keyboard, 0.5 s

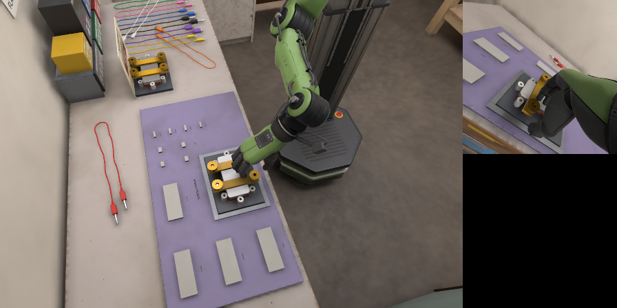R 65 653 339, -3 100 0, -95 -3 -31, 46, tips 15 16 124, 21 78 125, 4 76 125, -13 77 122. Base. Camera 728, 0 86 51, 100 -1 0

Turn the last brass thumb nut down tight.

> d31 r1 s34 k1 l5 index 0 1 0
